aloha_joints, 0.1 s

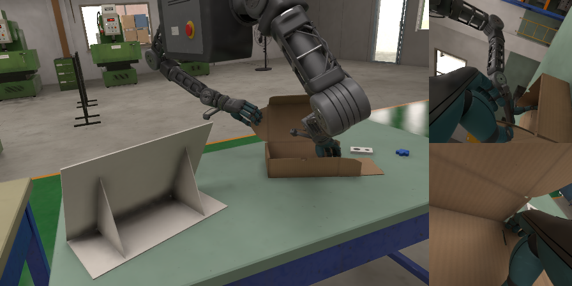R joints -3 46 -50 110 -6 -45 47, 357 -188 5, 3 -9 -100, 94 35 0, 96, tips 16 -23 116, 21 120 115, 4 121 114, -13 120 113. L joints -4 63 -70 129 -141 -10 122, 199 31 157, 54 -51 -67, 19 85 -50, 36, tips 15 -21 125, 21 -72 126, 4 -72 125, -13 -72 122. Torso joints 506. Base. Camera -525 -903 521, 47 81 -35, 85 -52 -7
[-0.078, 1.096, -1.221, 2.252, -2.455, -0.171, 2.121, 0.37, 0.015, -0.021, 0.125, 0.021, -0.072, 0.126, 0.004, -0.072, 0.125, -0.013, -0.072, 0.122, -0.061, 0.809, -0.870, 1.924, -0.096, -0.792, 0.815, 1.00, 0.016, -0.023, 0.116, 0.021, 0.120, 0.115, 0.004, 0.121, 0.114, -0.013, 0.120, 0.113, 0.506, 0.000, 0.000, 0.000]

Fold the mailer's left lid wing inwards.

[-0.255, 1.035, -1.080, 2.251, -2.324, -0.201, 2.083, 0.37, 0.015, -0.022, 0.124, 0.021, -0.072, 0.125, 0.004, -0.073, 0.125, -0.013, -0.073, 0.122, -0.052, 0.799, -0.886, 1.887, -0.077, -0.792, 0.799, 1.00, 0.015, -0.011, 0.121, 0.020, 0.111, 0.119, 0.004, 0.119, 0.116, -0.012, 0.120, 0.113, 0.505, 0.000, 0.000, 0.000]
